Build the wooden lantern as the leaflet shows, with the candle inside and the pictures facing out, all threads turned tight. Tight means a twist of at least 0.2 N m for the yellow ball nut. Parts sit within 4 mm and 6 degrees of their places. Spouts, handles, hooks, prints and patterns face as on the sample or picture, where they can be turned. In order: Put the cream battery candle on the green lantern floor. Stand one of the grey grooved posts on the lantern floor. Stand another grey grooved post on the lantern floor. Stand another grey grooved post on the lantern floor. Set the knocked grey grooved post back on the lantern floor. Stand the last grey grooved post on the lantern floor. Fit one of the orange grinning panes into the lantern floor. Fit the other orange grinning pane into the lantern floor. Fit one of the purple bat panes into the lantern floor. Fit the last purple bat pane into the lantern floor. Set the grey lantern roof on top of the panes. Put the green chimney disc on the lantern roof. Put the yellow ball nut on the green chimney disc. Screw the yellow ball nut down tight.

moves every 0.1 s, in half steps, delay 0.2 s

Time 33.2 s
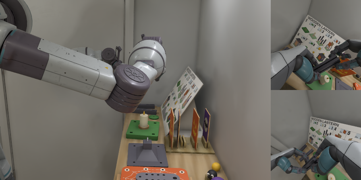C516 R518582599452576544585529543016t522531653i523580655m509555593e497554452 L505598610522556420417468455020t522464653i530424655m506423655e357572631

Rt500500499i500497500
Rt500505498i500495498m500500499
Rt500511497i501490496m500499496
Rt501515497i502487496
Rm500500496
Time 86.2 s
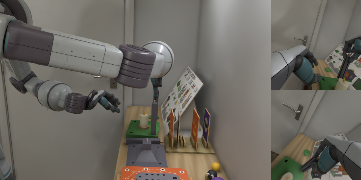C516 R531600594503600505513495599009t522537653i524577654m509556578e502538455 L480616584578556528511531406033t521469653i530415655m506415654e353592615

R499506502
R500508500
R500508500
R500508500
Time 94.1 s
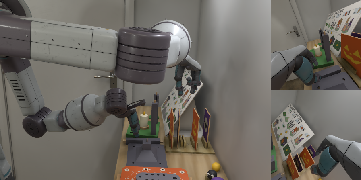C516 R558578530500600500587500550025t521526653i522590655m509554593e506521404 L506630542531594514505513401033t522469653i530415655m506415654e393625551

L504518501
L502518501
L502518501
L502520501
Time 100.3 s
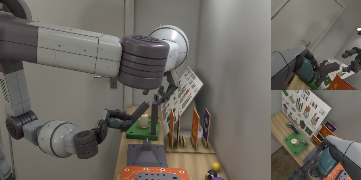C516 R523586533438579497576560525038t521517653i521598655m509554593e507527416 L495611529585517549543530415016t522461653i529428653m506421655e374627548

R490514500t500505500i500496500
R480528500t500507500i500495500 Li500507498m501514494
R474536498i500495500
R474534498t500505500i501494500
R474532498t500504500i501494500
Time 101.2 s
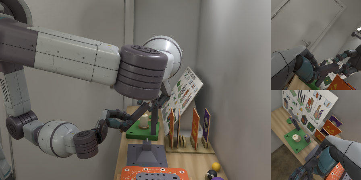C516 R515596533438579497576560525023t521527654i523587655m509554593e506533414 L496611529585517549543530415016t522461653i530428653m506421655e374627548

Rt500505500i501494500
Rt500505500i501494500
Rt500505500i501494500
Rt500506500i500500499
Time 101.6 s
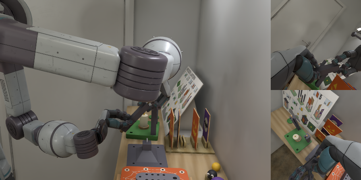C516 R515596533438578498575561525013t521534654i523580655m509554593e506534413 L495611529585517549543530415016t522461653i530428653m506421655e374627548

Rt500502499i500497499
Rt501506498i501492498m500500498
Rt501510497i502486497m500499496
Rt501514496i502484495
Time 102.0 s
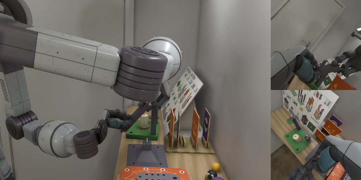C516 R515596533438578498575561525010t521536653i523579655m509554593e506534413 L495611529585517549543530415016t522461653i530428653m506421655e374627548

Rm500500496
Ri502485496m500500496
Ri502486496m500500496
Rm500500496 Lt498485495i500504498m501511495
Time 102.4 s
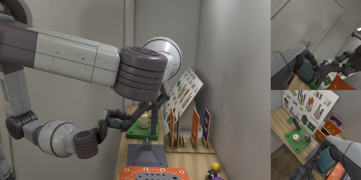C516 R515596533438578498576561525008t521537653i524577655m509554587e506534413 L495611529585517549543530415016t522461653i530428653m506421655e374627548

Lt499495499i500501500m500504499
Rm500500496 L498500499t500501500i500499500m500499500
hold
Rm500501497 Lt500501500i500499500
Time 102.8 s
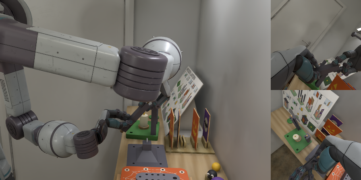C516 R515596533438578498576561525008t521537653i523577655m509554583e506534413 L495611529585517549543530415017t522461653i530428653m505420655e374627548

Li500498500m500500499
L497498498t500503500i500496501m500497500
Rm500501498 L475496486t500507500i500490501m500493500
L455490476499502502500t500510500i500488501m500492500
L448476486497510508500t500507500m500496499
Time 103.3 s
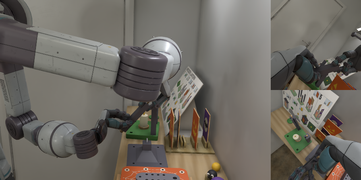C516 R515596533438578498576561525009t521537653i523577655m509555580e506534413 L495611529585517549543530415023t522464653i530424654m506417655e372627548

L458460513494518511500t500503500i500495500m500499500e428494523
Re503490502 L487462558494526515500e431486556
R498500506498500499500 L513472592491528518500e456474599
R494498515499504492500 L525480614493530520500i500499500e472460634
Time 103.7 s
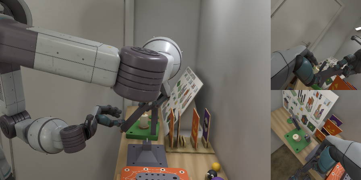C516 R515596533438578498576561525009t521537653i523577655m509556578e506534413 L486606527588522543536530411039t522472653i530414654m505412654e363627550

R486500529499508484500 L524490618493530520500e471446646
R473498540500514477500 L517500618496530519500e463430652
R468486549500516470500 L511502616497530520500e463412657
R466484549500516467500 L501510616499528522500e447404638
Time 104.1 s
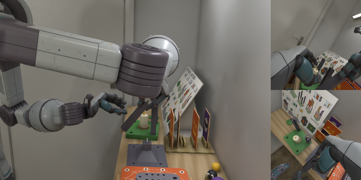C516 R514596536442582499579556522009t521537653i523577655m509556578e506532415 L490603547590537522512528405040t522472653i530412654m505412655e355619575

R466488549498516469500 L495518614499528522500e426410599
R468484549497518470500 L490522613500528520500e410416570
R470484550496518469500 L483526612500528520500e410416557
R469488552493516470500 L474528611502528521500e421400566
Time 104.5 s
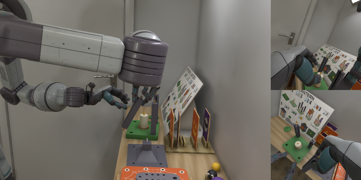C516 R508594547462592505592537512009t521537653i523577655m509556578e507527424 L491606570586550502487526404040t522472653i530412654m505412655e344601602

R466494552491516468500 L468532609504528521500e440368590
R471508546491518468500 L465534606504528521500e458346599
R476526539492516471500 L460538600504528521500e467352580
R486534522492512477500 L453538592506528522500e456386545
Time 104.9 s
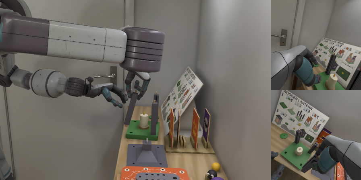C516 R502591557484599505599516499009t521537653i523577655m509556578e507523442 L486612592576563485463524410040t522472653i530412654m505412655e327579618

R494532508495508484500 L451536586508528519500e454420518
R497522498496506492500 L454528568506520512500e458456499
R497510498 L463520550504508505500e469476494
L478512529502502504500e484490495
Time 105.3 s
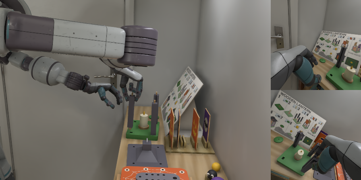C516 R500598563502600500599498488009t521537653i523577655m509556578e504524457 L474622613560575472439520423040t522472653i530412654m505412655e317552629

R501506498500500500500 L488512513e491500496
Le497502498
hold
hold
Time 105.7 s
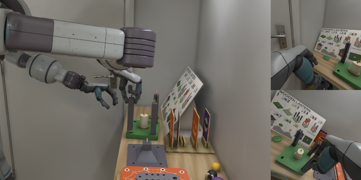C516 R499599562503600500599497487009t521537653i523577655m509556578e504524457 L470624618558576471437519425040t522472653i530412654m505412655e315550628

hold
hold
Rt502514497
hold
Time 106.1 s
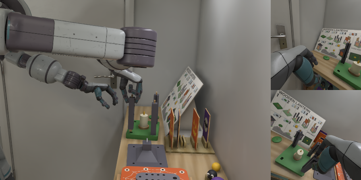C516 R500599562503600500599497487009t521537653i523577655m509556578e504524457 L470624618558576471437519425040t522472653i530412654m505412655e315550628

hold
R499502502501500498500
R497504500502502497500
R497504500502502497500
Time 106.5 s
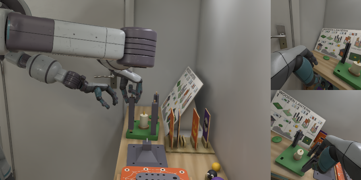C516 R500599562503600500599497487009t521537653i523577655m509556578e504525457 L470624618558577471437519424040t522472653i530412654m505412655e315550628

R500504500
R500504500
R500504500
R500506500
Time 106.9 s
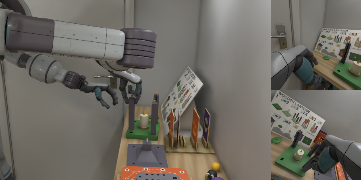C516 R500600562505600501599495486009t521537653i523577655m509556578e503525458 L470624618558576471437519424040t522472653i530412654m505412655e315550628

R500508500
R500510500
R500508500
R500508500
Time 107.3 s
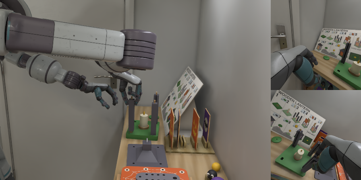C516 R499601562505600501599495486009t521537653i523577655m509556578e503526458 L470624618558577471437519424040t522472653i530412654m505412655e315550628

R500508500
hold
hold
hold
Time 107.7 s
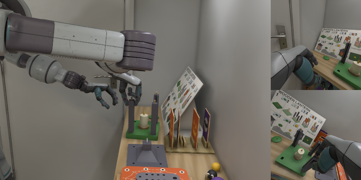C516 R499602562505600501599495486009t521537653i523577655m509556578e503527458 L470624618558577471437519424040t522472653i530412654m505412655e315550628

R503510500500502500500t503520494i503479493m500500501
R503516500500504500500t504523493i504477492
R500520500500504500500t504524492i504476491
R500520500498504499500e493530502
R500520500498504499500t503523493e493540500
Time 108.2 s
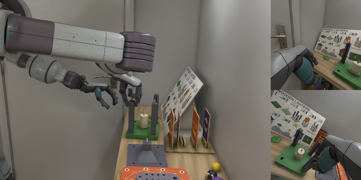C516 R500604562505600501599495485009t521537653i524577655m509556579e503528458 L470624618558577471437519424040t522472653i530412654m505412655e315550628

R500520500500504500500e491540498
R500522500e494528498
R500524500
hold
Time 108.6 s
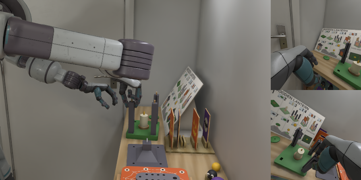C516 R499605562506600501598495482008t521538653i524577655m509556579e502534458 L469624618558576471437519425040t522472653i530412654m505412655e315550628

hold
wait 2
R500510500t501512497i502487497
R500500500t500501500i500499500
R502500501t500499500i500501500
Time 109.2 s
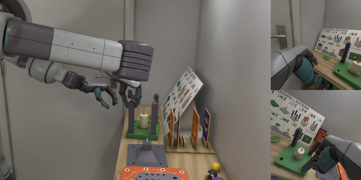C516 R499605562506600501598495482008t521538653i524577655m509556579e502535458 L469624618558577471437519425040t522472653i530412654m505412655e315550628

R502500501
Rt500500499
R498496499t501500500i500501500
R498476499t500496500i499505500m500500501
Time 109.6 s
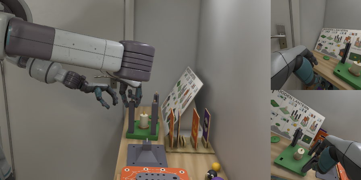C516 R500605563505600501598495482012t520535653i523579655m509556579e502535458 L470624618558577471437519424040t522472653i530412654m505412655e315550628

R500454500t501491500i499510499m500499506
R500446500i499510499m500500507e507468500
R500452500i499505500m500500507e507470500
R500472500t500499500m499500507e503482500
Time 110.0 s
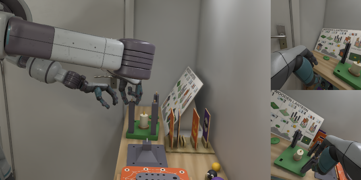C516 R499599563506600501598495482018t521531653i523584655m509555581e502532457 L470624618558576471437519424040t522472653i530412654m505412655e315550628

Rm499499506
Rm500500503
Rm500500502
hold
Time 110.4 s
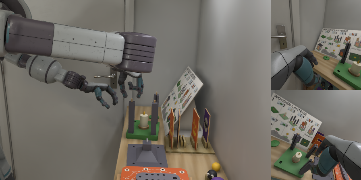C516 R500592562506600501598495482025t521527653i522590655m508555590e503528457 L470624618558576471437519424040t522472653i530412654m505412655e315550628

hold
Rt500499501i500502501m500500502
Rt500490502i501512502m499501514
Rt500476502i500525501m498512538
Rt501470500i503528499m497547555
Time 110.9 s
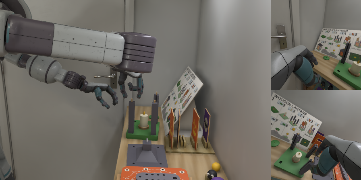C516 R499593562505600501598495482030t521524654i522594656m508554597e503528457 L470624618558576471437519424040t522472653i530412654m505412655e315550628

Rt500471497i507525497m498571544
Rt500481496i507516497m499561520
hold
Rm500510499
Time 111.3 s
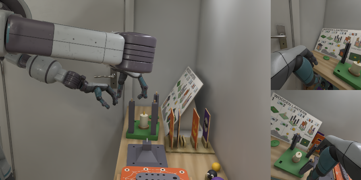C516 R500593563505600501598495482106t521492653i527625655m505611654e503528457 L470624618558576471437519424040t522472653i530412654m505412655e315550628

Rt500499500
hold
R501498496t500508501i500495501m501497500
R508492473500494500500t500512501i500491501m501494500
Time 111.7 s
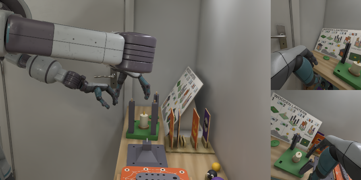C516 R500593562505600501598495482119t521486652i530630653m505630654e503528457 L470624618558576471437519424040t522472653i530412654m505412655e315550628

R517482448500486500500t500511501i500489501m500491501
R524474421500482500500t500510500i500490500m500490500e525470404
R529472404500480500500t500510500i500490500m500489500e523464385
R531472398498478499500t500511500i500490500m500489500e516464372
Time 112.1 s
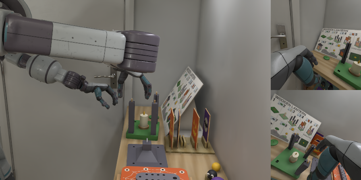C516 R502590555506600501599494489102t521498653i530618655m506622654e505527451 L470624619558576471437519424040t522472653i530412654m505412655e315550628

R531476398498476499500t500510500i500490500m500489500e508468366
R530478400500478500500t500511500i500490500m500489500e500468363
R530486397499478502500t500511500i500489500m500489500e491476361
R532484397500478500500t500510500i500489500m500489500e481476361
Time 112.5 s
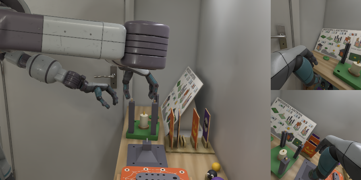C516 R508584534507600502600493505075t521511653i530605655m506608654e508519425 L470624618558576471437519425040t522472653i530412654m505412655e315550628

R534488395500478500500t500509500i500489500m500489500e471478358
R532494397500478500500t500507500i500495500m500494500e463482360
R532496397500478500500t500502500i500496500m500495500e451484361
R531500396500478500500t500502500m500496500e442488364
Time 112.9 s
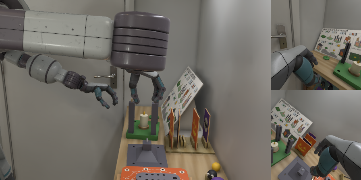C516 R515582512507600503597493522049t521523653i529592655m506594654e505514395 L470624618558576471437519425040t522472653i530412654m505412655e315550628

R531500396500478500500t500501500i500497500m500499500e434490368
R531504396500478500500t501509499i500493499m500497500e428494376
R532506397501478498500t500501500i501500500m500499500e422494384
R532510397501480498500i500502500e418494393
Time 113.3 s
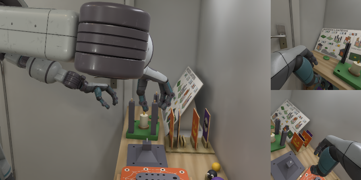C516 R522582490507600504592492538043t521526653i529588655m506590654e493511366 L470624618558576471437519425040t522472653i530412654m505412655e315550628

R532512397502480501500e416494402
R532514397502478501500e416496412
R530518397501478498500e419498422
R531518396501478498500e422496434
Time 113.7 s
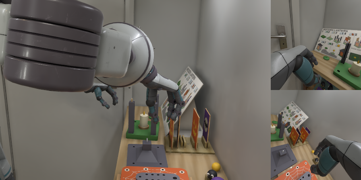C516 R529584468507600505585491552041t521527653i530589655m506589654e476510343 L470624618558576471437519425040t522472653i530412654m505412655e315550628

R530520397500478500500e426494442
R531522398501478498500e433496452
R530528400501478498500e442498461
R528530399500478500500
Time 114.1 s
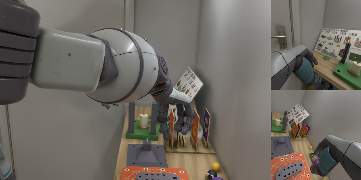C516 R535588446507600507575490565042t521527653i529589655m506589654e459509329 L470624618558576471437519425040t522472653i530412654m505412655e315550628

R528528399500478500500
R528536399500478500500
R527540400501478498500
R526542402501478498500
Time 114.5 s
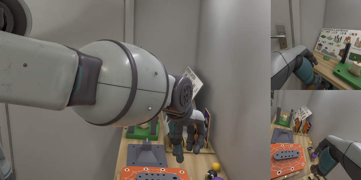C516 R541594425506599509564489576042t521527653i529589655m506589654e448509321 L470624618558576471437519424040t522472653i530412654m505412655e315550628

R524544405500476500500
R522548407500476500500e500516500
R523554410500478500500e509516504
R522560414501478498500e516522509
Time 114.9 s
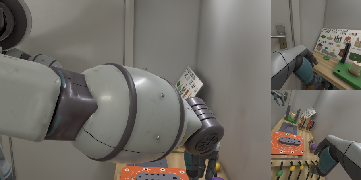C516 R546603404505599511550488586042t521527653i529589655m506589654e443513319 L470624618558576471437519425040t522472653i530412654m505412655e315550628

R518564419501476498500
R515576426498476499500
R512586441498478499500
R508574463500484500500
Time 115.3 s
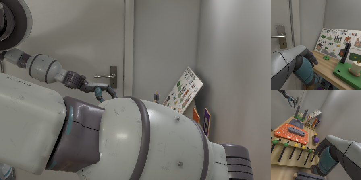C516 R550619384504599513533487593042t521527653i529589655m506589654e448520321 L470624618558577471437519425040t522472653i530412654m505412655e315550628

R503556482500488500500
R501532496
R498514499498498499500e509500504
R500502500
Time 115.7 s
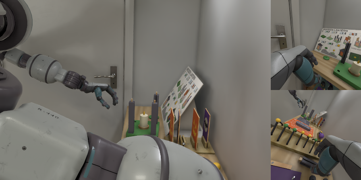C516 R551631379503599514524486596042t521527653i529589655m506589654e452526325 L470624618558577471437519424040t522472653i530412654m505412655e315550628

R500502500
hold
hold
hold
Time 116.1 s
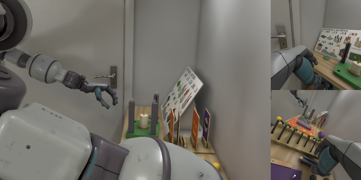C516 R551631379503599514524486596042t521527653i529589655m506589654e453526326 L470624618558576471437519424040t522472653i530412654m505412655e315550628

hold
R504508505500490500500
R508518509498484499500
R508524509500488500500
R506520502500496500500
